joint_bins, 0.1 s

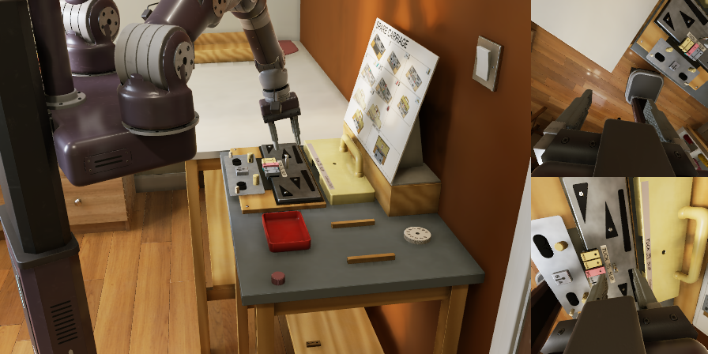R joints -37 64 15 64 -17 33 -15, 500 92 101, 17 -8 -98, 90 -40 19, 46. L joints 32 7 31 109 0 34 -32, 334 361 279, 0 0 -100, 0 -100 0, 94. Torso joints 825. Base. Camera -260 -1066 688, 46 77 -45, 85 -52 -1

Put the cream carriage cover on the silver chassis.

129 129 136 118 83 130 165 126 128 128 128 128 128 128 128 255 128 128 128 128
